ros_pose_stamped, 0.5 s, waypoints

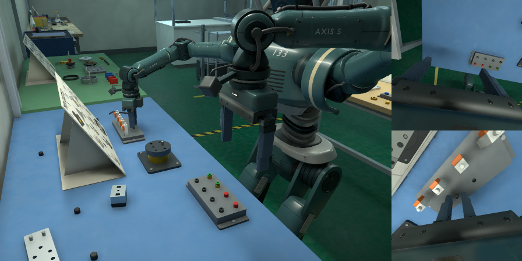R 470 -396 44, 0 0 -100, -50 -87 0, 22. L 440 370 291, 0 0 -100, 0 -100 0, 110. Base. Camera 731 790 556, -38 -82 -42, -91 42 1
right_pose: {position: {x: 0.4699, y: -0.3963, z: 0.0439}, orientation: {x: -0.966, y: 0.259, z: 0.000, w: 0.001}}
right_gripper: {position: 0.0218}
left_pose: {position: {x: 0.4405, y: 0.3700, z: 0.2906}, orientation: {x: -1.000, y: -0.001, z: 0.000, w: 0.000}}
left_gripper: {position: 0.1100}
base: {forward: 0.0000, left: 0.0000, turn_left: 0.000}

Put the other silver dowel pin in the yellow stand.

right_pose: {position: {x: 0.4697, y: -0.3962, z: 0.0341}, orientation: {x: -0.966, y: 0.259, z: 0.000, w: 0.001}}
right_gripper: {position: 0.0000}
left_pose: {position: {x: 0.4406, y: 0.3699, z: 0.2906}, orientation: {x: -1.000, y: -0.001, z: 0.000, w: 0.000}}
base: {forward: 0.0000, left: -0.0002, turn_left: 0.000}
